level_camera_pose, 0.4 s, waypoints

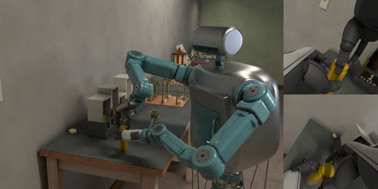R -81 492 1322, -1 100 0, -76 -1 65, 33, tips 7 22 124, 25 69 126, 3 71 125. L -78 532 1316, -34 38 86, 93 2 36, 33, tips 18 -21 124, 21 -70 126, 4 -69 125. Base. Camera 612, 0 25 97, 100 -1 0
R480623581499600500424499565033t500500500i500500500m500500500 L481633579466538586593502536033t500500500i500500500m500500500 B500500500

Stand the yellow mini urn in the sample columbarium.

R479612582499600500424500565052t507492501i497512500m501509500 L480633579466538586593501536018t501482496i499513497m500503499
